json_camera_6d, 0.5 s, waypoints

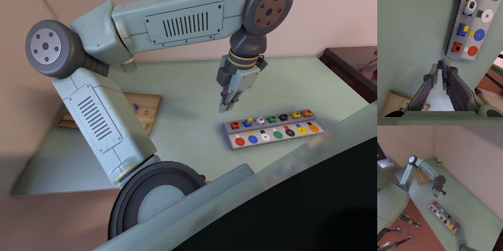R 120 -68 416, -1 54 84, 39 77 -50, 9. Base. Head -27 57. Camera 429, 0 -54 -84
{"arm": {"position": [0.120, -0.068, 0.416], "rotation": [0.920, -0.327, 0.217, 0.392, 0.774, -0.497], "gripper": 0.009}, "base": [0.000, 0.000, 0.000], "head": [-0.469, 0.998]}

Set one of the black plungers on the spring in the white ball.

{"arm": {"position": [0.238, -0.053, 0.416], "rotation": [0.969, -0.207, 0.135, 0.247, 0.815, -0.524], "gripper": 0.000}, "base": [0.000, 0.000, 0.000], "head": [-0.469, 0.999]}
